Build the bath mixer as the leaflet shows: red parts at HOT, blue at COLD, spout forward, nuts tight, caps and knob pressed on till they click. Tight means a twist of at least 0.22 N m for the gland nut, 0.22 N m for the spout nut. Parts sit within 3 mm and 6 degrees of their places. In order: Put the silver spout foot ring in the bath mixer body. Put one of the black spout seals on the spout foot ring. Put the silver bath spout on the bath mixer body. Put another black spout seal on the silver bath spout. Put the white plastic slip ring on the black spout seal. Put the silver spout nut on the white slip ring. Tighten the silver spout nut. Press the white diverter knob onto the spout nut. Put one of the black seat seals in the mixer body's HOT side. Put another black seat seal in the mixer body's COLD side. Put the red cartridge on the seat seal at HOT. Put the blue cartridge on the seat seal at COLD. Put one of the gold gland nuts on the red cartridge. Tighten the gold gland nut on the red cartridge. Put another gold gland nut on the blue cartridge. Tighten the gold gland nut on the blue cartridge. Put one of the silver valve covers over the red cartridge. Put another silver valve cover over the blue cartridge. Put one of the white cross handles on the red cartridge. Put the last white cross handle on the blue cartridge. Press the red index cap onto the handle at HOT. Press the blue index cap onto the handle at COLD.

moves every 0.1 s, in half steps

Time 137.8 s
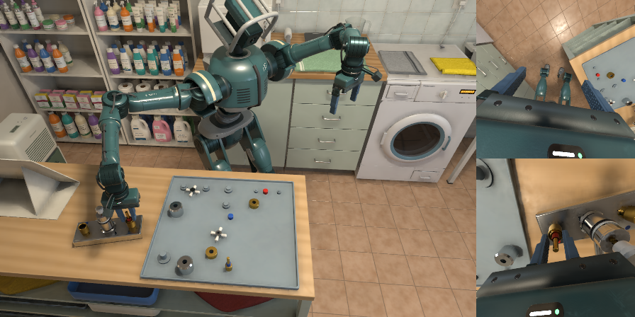C542 R401730425500600500401500486032e388661497 L589667499501600500425501434110e600633570

hold
hold
hold
R500492500
R500472500
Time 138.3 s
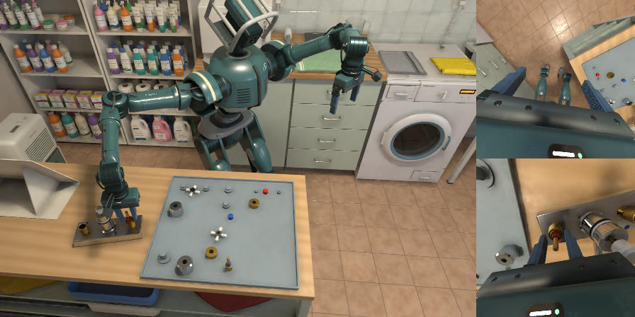C542 R401729425500600500401500486034e388660497 L589667499501600500425501434110e600633570

R503446500
R508420496
R527422488500496500500
R561458471500488500500
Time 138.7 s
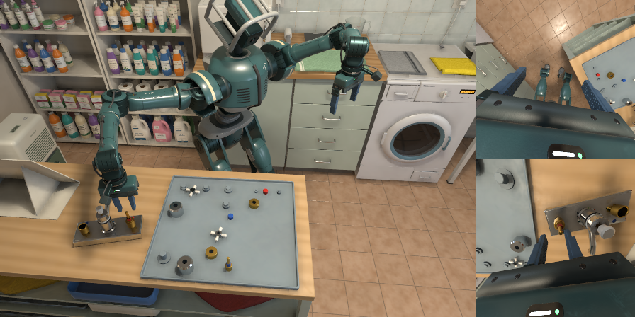C542 R404715424500600500401500485034e389659497 L589666499501600500425501434110e600633570

R589494458500484500500
R600508454500486500500
R599508455500490500500
R599506455500488500500
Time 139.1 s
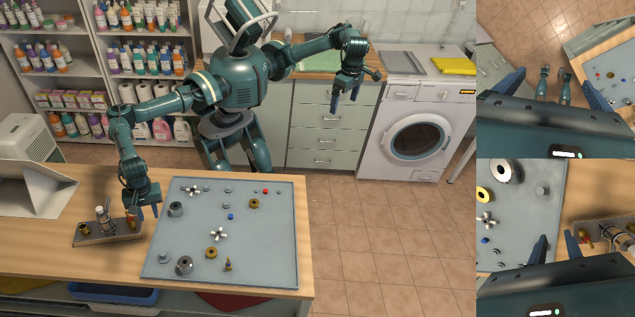C542 R427715413500600500403500474034e396666484 L589666499501600500425501434110e600633570

R600506454500486500500
R600506454500488500500
R600506454500488500500
R599508455498486499500
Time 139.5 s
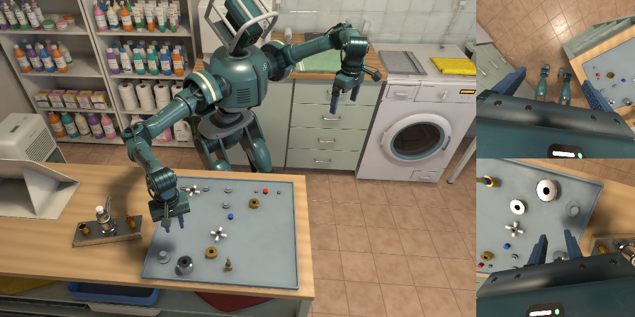C542 R449716403500600500406500465034e410676469 L589666499501600500425501434110e600633570

R599508455498486499500e582524447
R597506454500486500500e592514450
R598504453499486502500e599506455
R600508454497486500500
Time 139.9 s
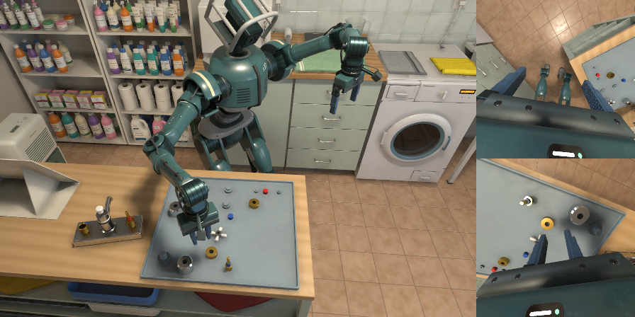C542 R468717395500600501410500456034e431680458 L589667499501600500425501434110e600633570

R596510456498486499500
R588516460500488500500
R570524466497490500500
R540528481
